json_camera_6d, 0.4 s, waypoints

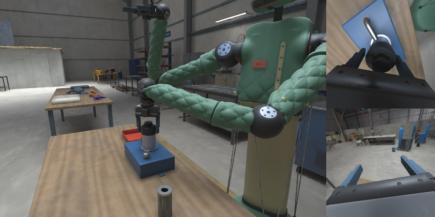R -155 -491 917, -72 24 -65, -69 -28 67, 110. L -72 105 914, 2 97 22, 96 4 -27, 84. Camera 476, -2 -97 -23
{"right": {"position": [-0.155, -0.491, 0.917], "rotation": [0.022, -0.930, -0.366, -0.691, -0.278, 0.667], "gripper": 0.110}, "left": {"position": [-0.072, 0.105, 0.914], "rotation": [0.269, -0.219, 0.938, 0.963, 0.043, -0.266], "gripper": 0.084}}

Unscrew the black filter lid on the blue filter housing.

{"right": {"position": [-0.155, -0.491, 0.918], "rotation": [0.023, -0.931, -0.365, -0.691, -0.279, 0.667], "gripper": 0.110}, "left": {"position": [-0.072, 0.104, 0.914], "rotation": [0.921, -0.099, 0.376, 0.389, 0.198, -0.900], "gripper": 0.083}}
